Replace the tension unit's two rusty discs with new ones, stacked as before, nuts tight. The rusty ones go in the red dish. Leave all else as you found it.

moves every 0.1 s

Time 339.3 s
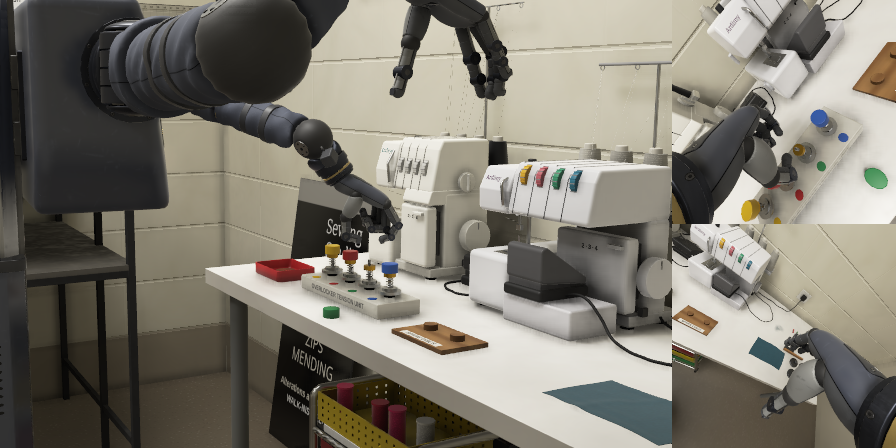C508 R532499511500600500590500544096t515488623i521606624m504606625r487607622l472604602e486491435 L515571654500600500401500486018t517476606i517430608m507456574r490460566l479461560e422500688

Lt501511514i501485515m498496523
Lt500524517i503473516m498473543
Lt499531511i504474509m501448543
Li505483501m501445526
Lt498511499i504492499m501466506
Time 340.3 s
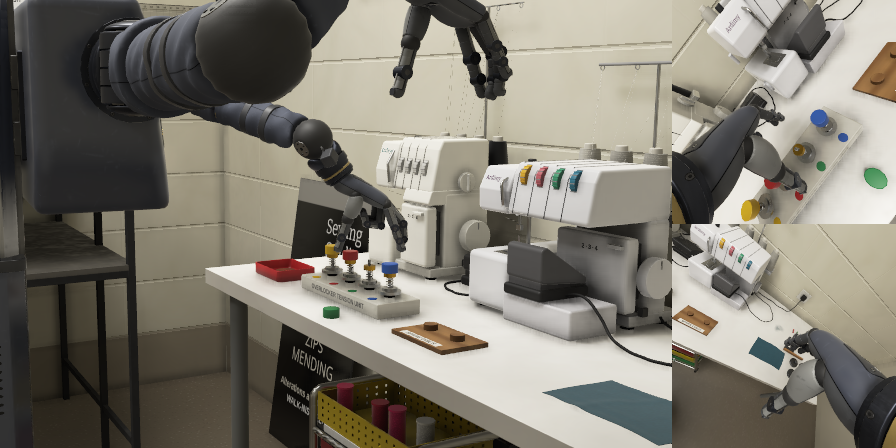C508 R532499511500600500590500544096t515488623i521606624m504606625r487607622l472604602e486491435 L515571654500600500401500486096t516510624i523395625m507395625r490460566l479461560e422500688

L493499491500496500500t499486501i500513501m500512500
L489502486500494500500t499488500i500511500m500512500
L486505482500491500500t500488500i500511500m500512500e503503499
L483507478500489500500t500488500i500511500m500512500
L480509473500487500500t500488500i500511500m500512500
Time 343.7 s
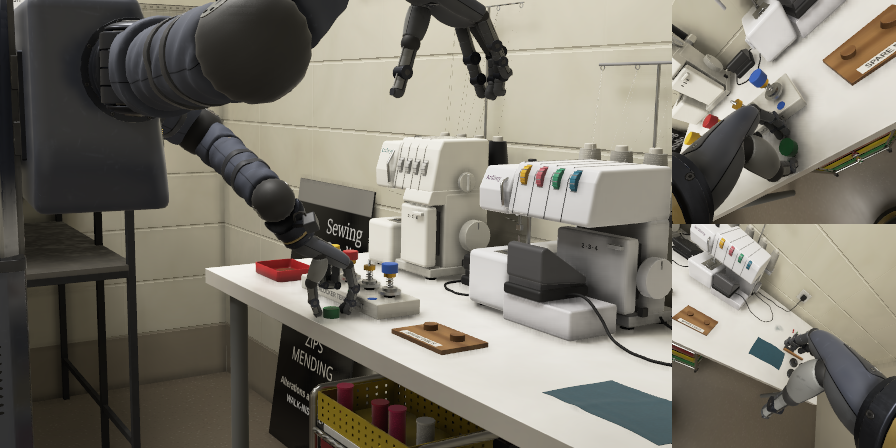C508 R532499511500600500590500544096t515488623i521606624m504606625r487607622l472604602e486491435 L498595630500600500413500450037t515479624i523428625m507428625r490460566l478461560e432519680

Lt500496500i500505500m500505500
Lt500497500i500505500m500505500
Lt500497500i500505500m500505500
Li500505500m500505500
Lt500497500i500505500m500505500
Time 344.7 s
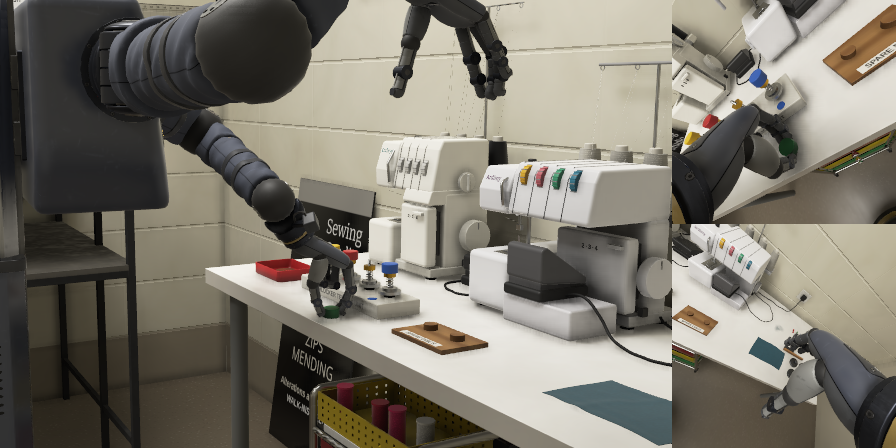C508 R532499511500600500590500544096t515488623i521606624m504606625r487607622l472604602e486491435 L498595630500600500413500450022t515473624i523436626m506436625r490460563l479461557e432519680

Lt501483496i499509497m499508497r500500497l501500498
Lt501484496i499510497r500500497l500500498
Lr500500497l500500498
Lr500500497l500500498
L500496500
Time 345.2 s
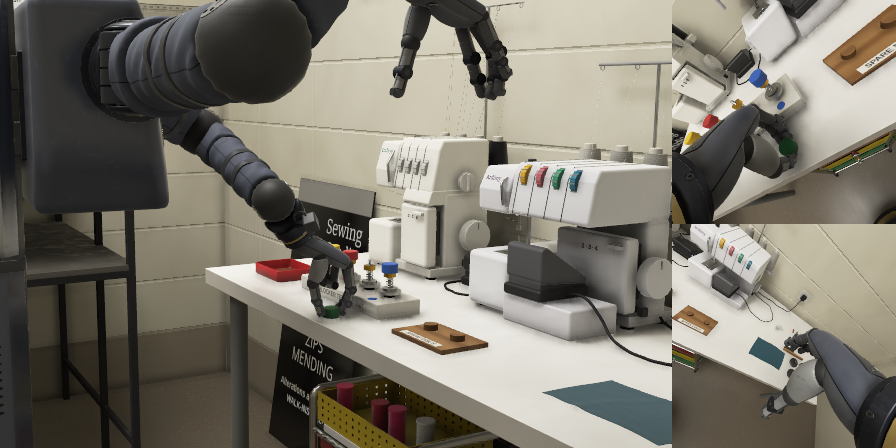C508 R532499511500600500590500544096t515488623i521606624m504606625r487607622l472604602e486491435 L498595630500600500413500450022t515473624i524437625m506437625r491460559l479461554e432519680

L500491500r500499498l500499498
L500483500e501489503
L500476500e501486504
L500467501500499500500t502483495r499499499l500499499e500482505
L501460502500497500500e501479505
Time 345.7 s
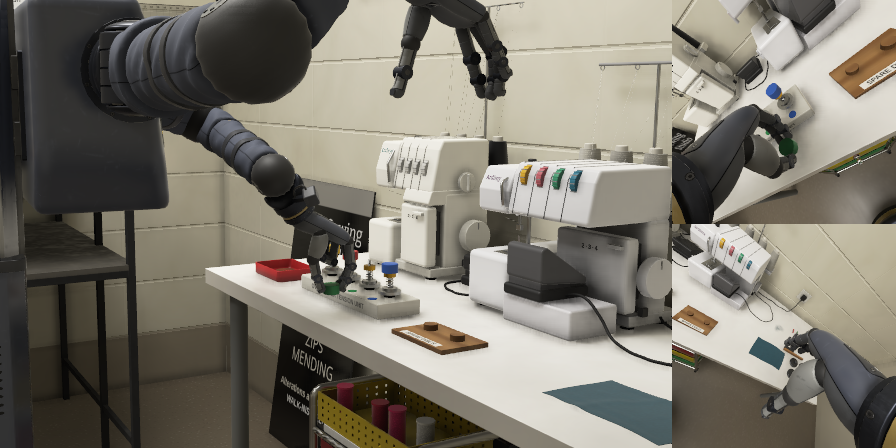C508 R532499511500600500590500544096t515488623i521606624m504606625r487607622l472604602e486491435 L498582630500600500414500449022t515473624i524437625m506437625r490459557l478459552e432514682

L503457504500493500500
L505461506500488501500r500499499l500499499
L507472509500485501500
L508484510500483500500
L508494510500481500500
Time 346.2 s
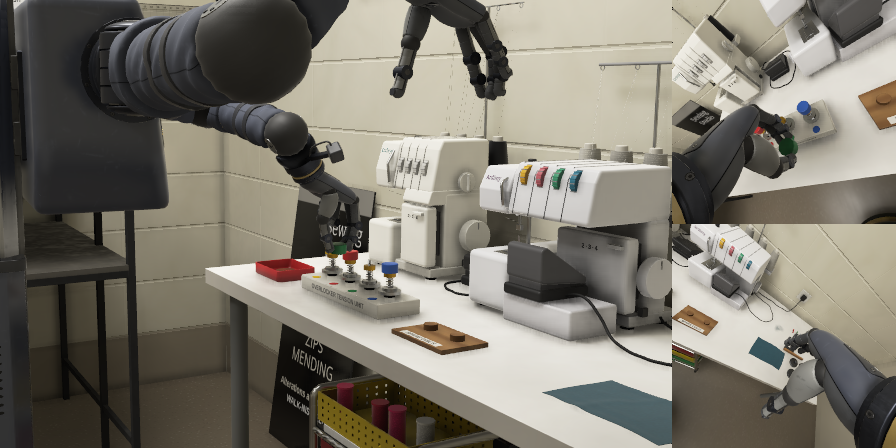C508 R532499511500600500590500543096t515488623i521606624m504606625r487607622l472604602e486491435 L501566634500600500430500429022t515473624i524436625m506437625r490458556l478458551e435507682

L508498511500481500500e513502492
L508500511500482500500e512500493
L508500510500482500500
L508500510501481500500
L508501510501481500500
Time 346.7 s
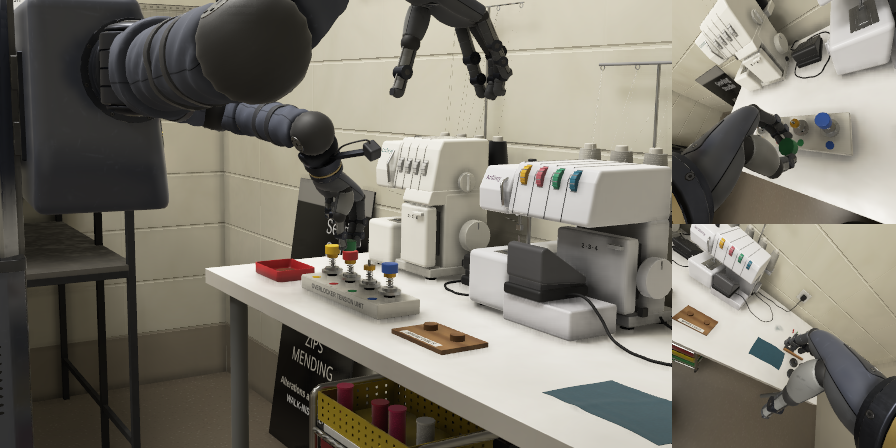C508 R532499511500600500590500544096t515488623i521606624m504606625r487607622l472604602e486491435 L505566640500600500459500409022t515473624i524436625m506437625r490458556l478458551e442508678

L508500511500482500500
L508500511500482500500e511496493
L508500511500481500500e514489492
L508499510500481500500e514487492
L508500510500482500500e513488492
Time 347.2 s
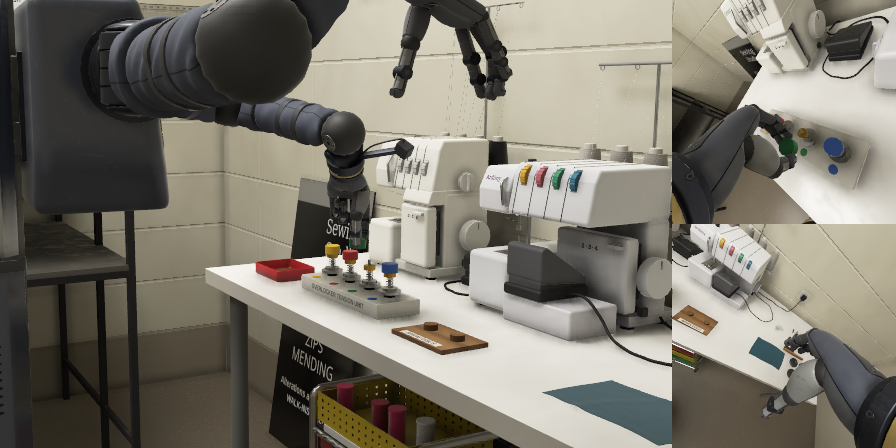C508 R532499511500600500590500543096t515488623i521606624m504606625r487607622l472604602e486491435 L510566646500600500493500400022t515473624i524436625m506437625r490458556l478458551e448506674

L508500510500482500500e512488492
L508499511500482500500e512490491
L508500511500482500500e511491491
L507504510500483500500e512492490
L506507508500485500500e510498491
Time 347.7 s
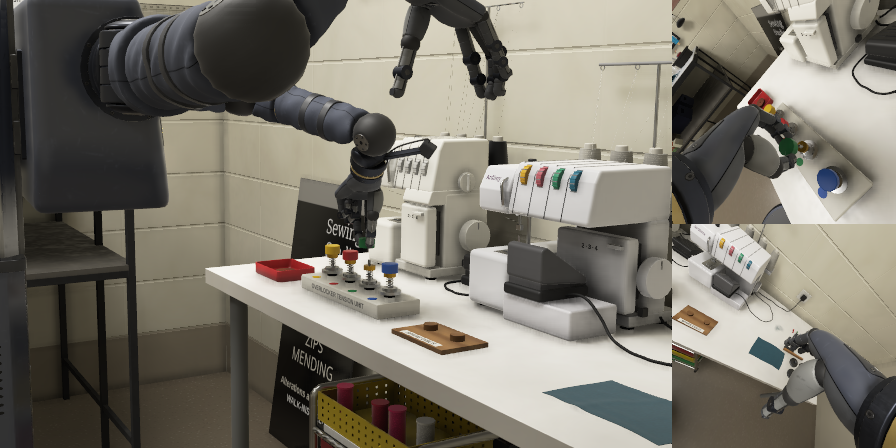C508 R532499511500600500590500543096t515488623i521606624m504606625r487607622l472604602e485491435 L514568652500600500526500403022t515473624i524436625m506437625r490458556l478458551e455500669

L504509506500490500500
L502511503500495500500
L501509501
L500505500
hold
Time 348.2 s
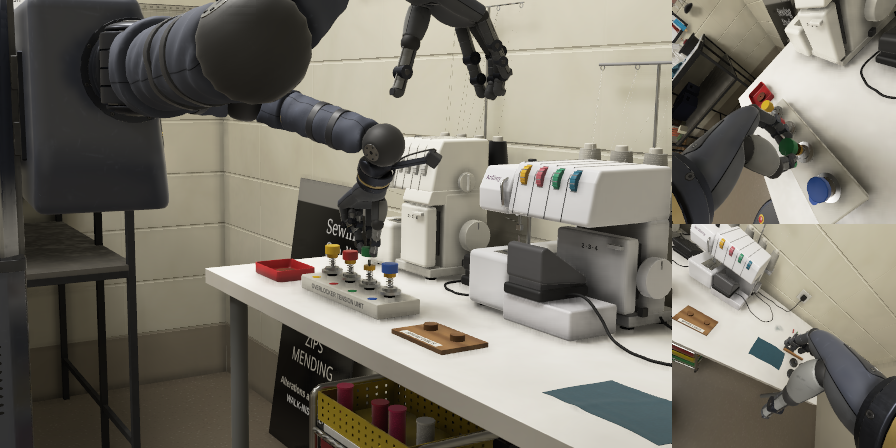C508 R532499511500600500590500544096t515488623i521606624m504606625r487607622l472604602e486491435 L515572653500600500532500405022t515473624i524436625m506437625r490458556l478458551e456503667

hold
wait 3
L500501501
L500502501
L500504501t502483495i498510497m501506498r500499500
L500504500
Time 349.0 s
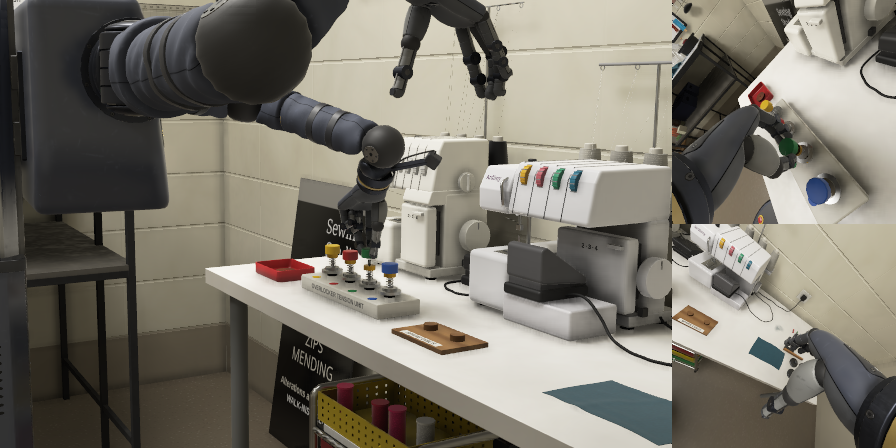C508 R532499511500600500590500544096t515488623i521606624m504606625r487607622l472604602e486491435 L515573653500600500532500405022t515473624i524436625m506437625r490458556l478458551e456503667

L500505500
L500505500
L500505500
hold
L500501500
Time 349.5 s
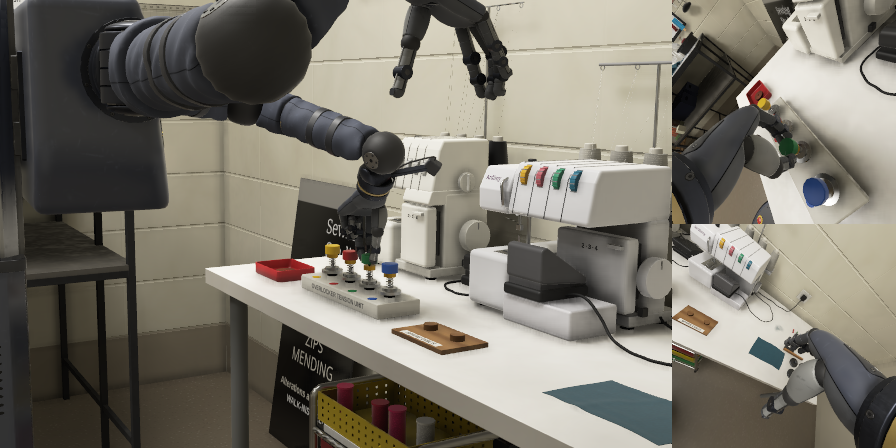C508 R532499511500600500590500544096t515488623i521606624m504606625r487607622l472604602e486491435 L515575653500600500532500405022t515473624i524436625m507437625r490457556l478458551e456505667

L500500500
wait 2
L500501500t503481494i498512496m499509496
L500501500500502500500t504480494
L500501500500513500500
L500501500500528500500t503479493i498513496m500510496
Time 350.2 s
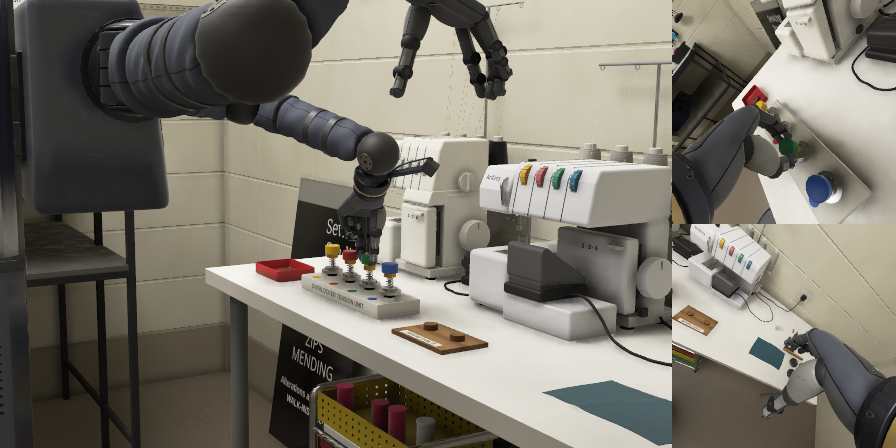C508 R532499511500600500590500544096t515488623i521606624m504606625r487607622l472604602e486491435 L515575653500600500519500402021t517473624i523436625m506437625r490457556l478458551e455504668

L500501500500542500500e480486520
L501501501500551500500
L501501500500555500500e466484527
L500501500500556500500
L500501500500556500500e462489523
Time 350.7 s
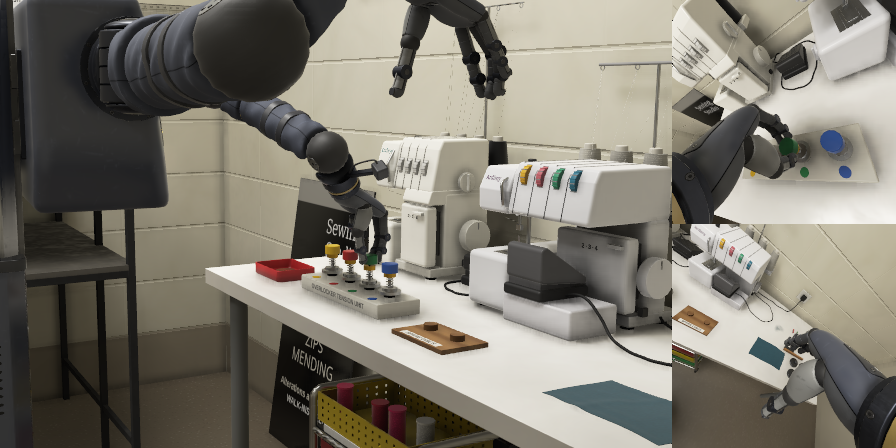C508 R532499511500600500590500544096t515488623i521606624m504606625r487607622l472604602e485491435 L515575653500600500430500428021t517473624i524436625m507437625r490457556l478458551e440497680

L500501499500555500500
L500501499499553500500t501479494m499508497e470488513
L499502499499550500500e482480507
L499501499500540500500t501480494i498512496m500508497
L499501499500527500500t501482495e503479497
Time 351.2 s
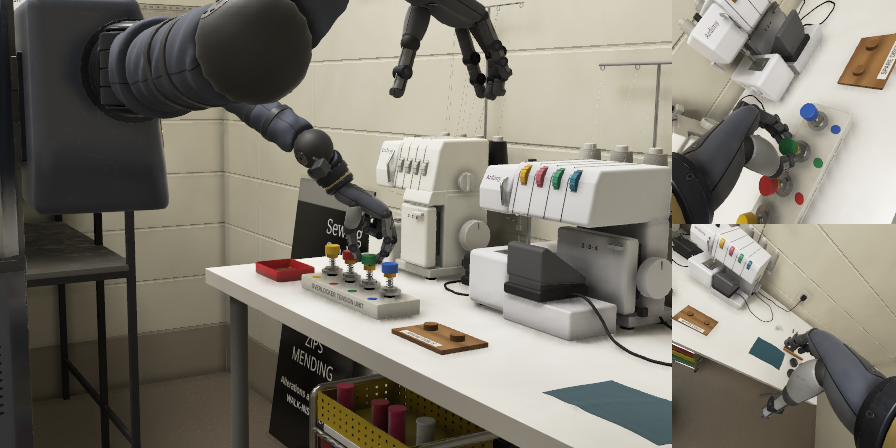C508 R532499511500600500590500543096t515488623i521606624m504606625r487607622l472604602e486491435 L515575653500600501400500507021t516472624i523436625m506437625r490457556l478458551e428489686

L499502499499520500500t501484495i498512496m500507497
L499502499499518501500i499511497
L499501500500517501500t501484496e507493496
L500501500500517501500t502482494i498512496m500509496
L500501500500520500500t502480494i498513496m500510496e490531508
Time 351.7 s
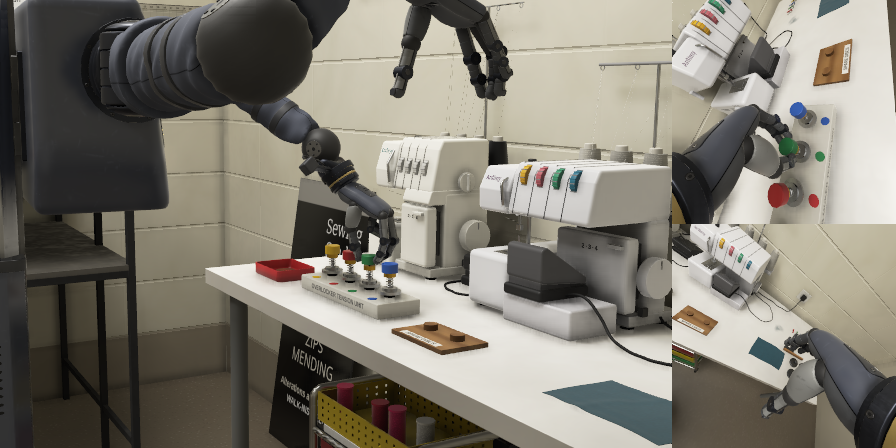C508 R532499511500600500590500544096t515488623i521606624m504606625r487607622l472604602e486491435 L515575653500600500408500539021t516473624i523436625m506437625r490457556l478458551e430484685

L500501500500525500500e486541509
Re500501500 L499501501500527500500t502478493m500509497e492541504
L499501500500528500500e500537499
L499501500500535500500e508534494
L499501500500546500500
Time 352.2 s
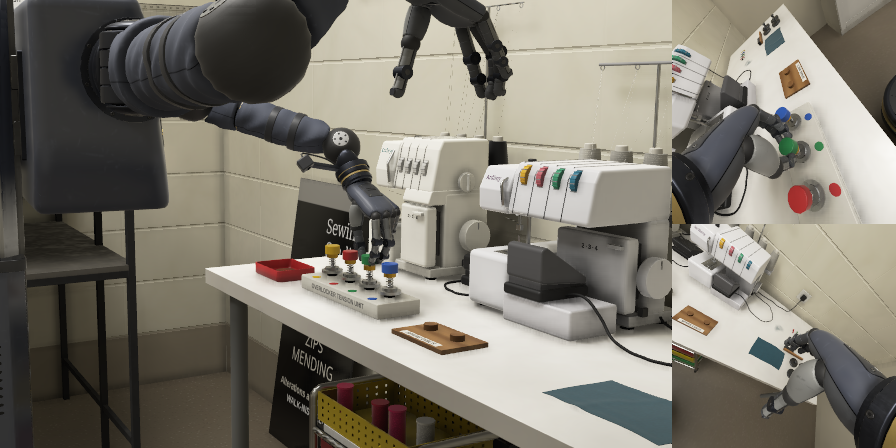C508 R532499511500600500590500543096t515488623i521606624m504606625r487607622l472604602e486491435 L515575653500600500444500583021t516472624i524436625m506437625r490457556l478458551e428504686

L499501500500554500500t502480494m500509496
L500501500501556500500t502481494i498512496
L499501500501557500500t502482495m500508497e550503467
L499501501501557500500t501483495i498511496m500507497
L499501501501556500500i498511497e549494459
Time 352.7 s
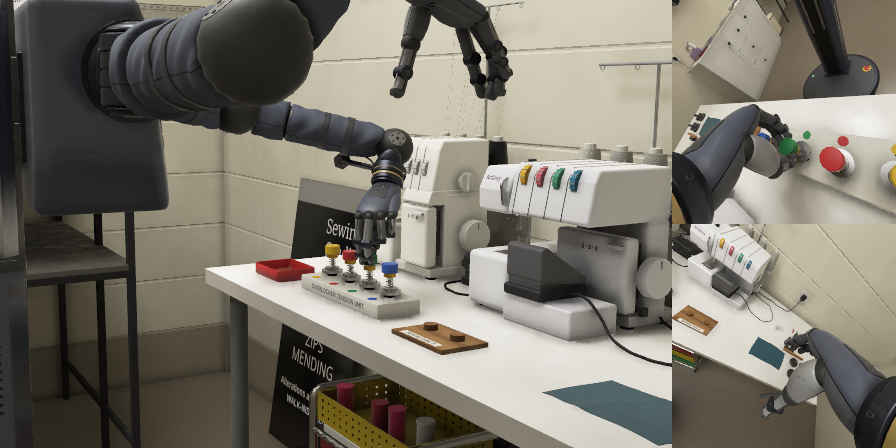C508 R532499511500600500590500544096t515488623i521606624m504606625r487607622l472604602e486492435 L515575653501600499543501590021t516473624i523437625m507437625r490457556l478458551e451509671

L500501501502556500500t502482495
L500501501502552500500t502480494m499508497
L500501501501543501500t502479494i499512496
L500501501501529501500
L500501501501513500500
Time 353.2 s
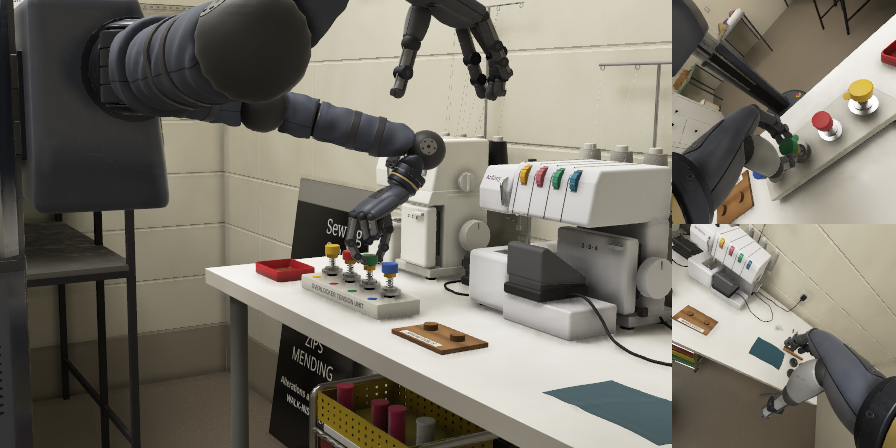C508 R532499511500600500590500544096t515488623i521606624m504606625r487607622l472604602e485491435 L515575653500600499592501540021t517473624i524437625m506438625r490457556l478458551e465507656

Lt501480494
hold
hold
L500501502501497499500t500490498i499506499m500503499
L500501502501493499500t500501500i500501500m500501500
L500501501501484500500t500502500i500499500m500499500e496499506
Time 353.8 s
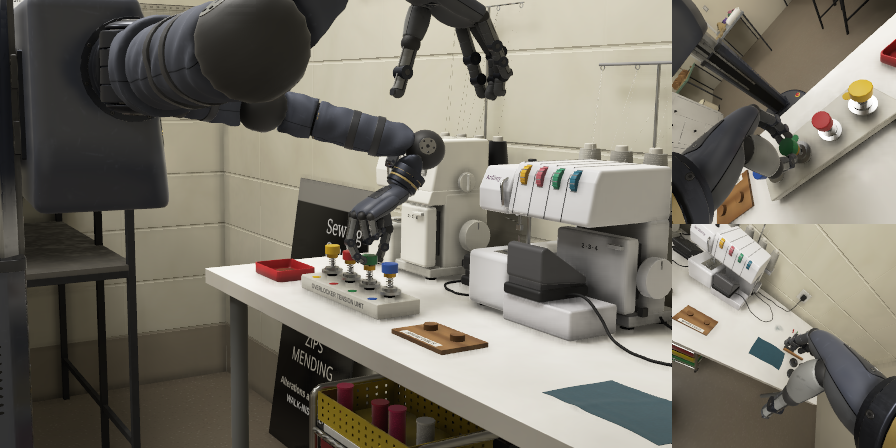C508 R532499511500600500590500544096t515488623i521606624m504606625r487607622l472604602e485491435 L515575653500600499591500541023t516474624i524436626m506437625r490457556l478458551e465507657

L501501501501473500500t501502500i500497500m500497500
L501500502501461500500t501502500i500496500m500496500
L500500502500452499500t501503500i500496500m500496500e473501533
L500500501500449499500t500501500
L500499501500448500500
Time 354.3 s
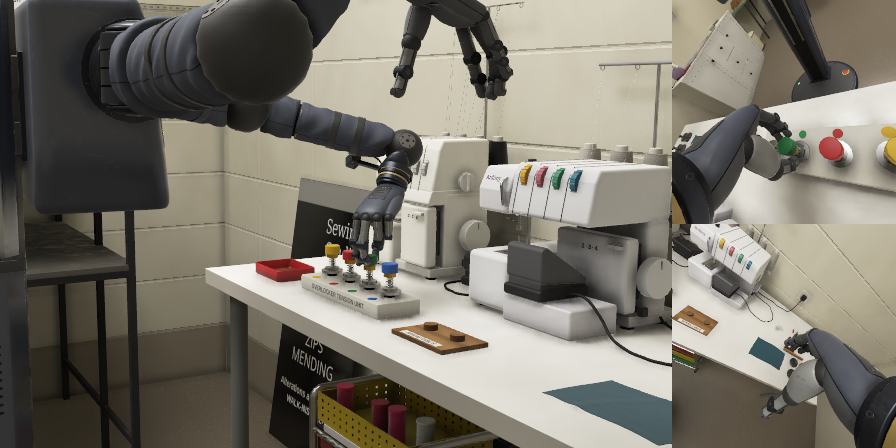C508 R532499511500600500590500544096t515488623i521606624m504606625r487607622l472604602e486491435 L515576653500600500541500591032t517478624i524432626m506432626r490457556l478458551e454508669

L500499500500448500500i500498500m500497500r500501502l500501501e455497536
L500499500500448499500t499499500l500502504
L500499500500448499500r500502506l501503504
L499499500500449499500r500501504l501501505e459488523
L499499500500455499500t499500500
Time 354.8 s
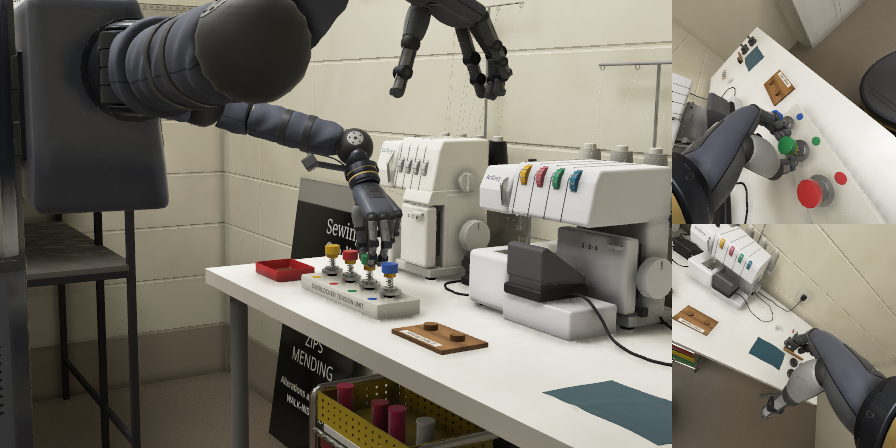C508 R532499511500600500590500543096t515488623i521606624m504606625r487607622l472604602e486491435 L515576653499600501449499586033t516477624i524430626m506429626r490459561l479461555e431505684

L500499500500461499500r500500502l500500502e481478510
Re500500500 L501499499500465499500l500500502
L501499499500470499500r500500502e497475503
L499500499500475499500r500500502l500500502
L500499500500477500500r500500502e506474497
